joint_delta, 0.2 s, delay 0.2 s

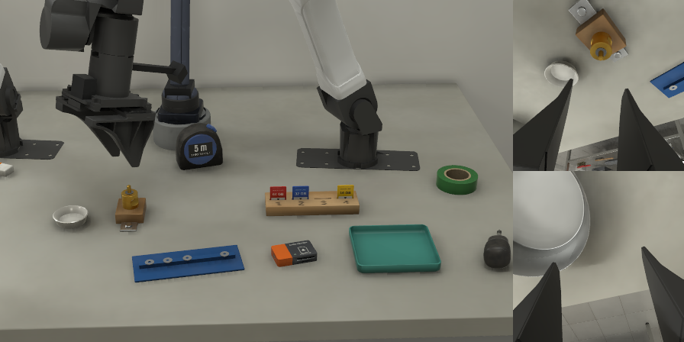R joints 1 27 73 82 91 0, 399 -295 117, -3 -1 -100, -2 100 -1, 75. L joints 59 22 82 62 96 16, 262 -33 100, 21 -16 -96, 67 74 2, 45. Camera 1322 244 639, -88 -8 -47, -8 100 -1

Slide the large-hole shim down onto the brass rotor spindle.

done
